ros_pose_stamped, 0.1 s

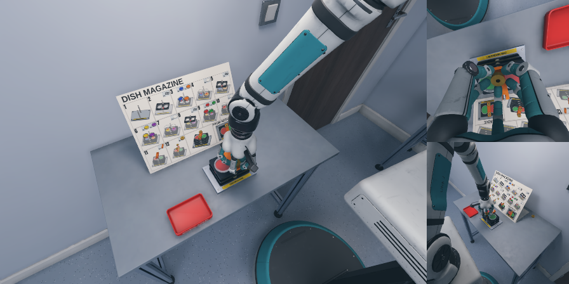R 417 321 112, 0 0 -100, 88 47 0, 33, tips 0 -24 147, 23 -8 147, 15 20 147, -14 20 147, -23 -7 146. Base. Camera 105 537 687, 57 -24 -78, -39 -92 0
pose: {position: {x: 0.4171, y: 0.3206, z: 0.1123}, orientation: {x: -0.516, y: -0.856, z: -0.001, w: 0.001}}
gripper: {position: 0.0329}
thumb: {thumb_x: 0.0000, thumb_y: -0.0243, thumb_z: 0.1466}
index: {index_x: 0.0231, index_y: -0.0077, index_z: 0.1466}
middle: {middle_x: 0.0147, middle_y: 0.0195, middle_z: 0.1466}
ring: {ring_x: -0.0141, ring_y: 0.0202, ring_z: 0.1470}
little: {little_x: -0.0226, little_y: -0.0069, little_z: 0.1462}
base: {forward: 0.0000, left: 0.0000, turn_left: 0.000}

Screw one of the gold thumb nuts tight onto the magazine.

pose: {position: {x: 0.4165, y: 0.3209, z: 0.1124}, orientation: {x: -0.315, y: -0.949, z: -0.001, w: -0.002}}
gripper: {position: 0.0330}
thumb: {thumb_x: 0.0000, thumb_y: -0.0244, thumb_z: 0.1468}
index: {index_x: 0.0230, index_y: -0.0076, index_z: 0.1466}
middle: {middle_x: 0.0153, middle_y: 0.0200, middle_z: 0.1467}
ring: {ring_x: -0.0139, ring_y: 0.0201, ring_z: 0.1470}
little: {little_x: -0.0229, little_y: -0.0068, little_z: 0.1467}
base: {forward: -0.0001, left: -0.0001, turn_left: 0.000}
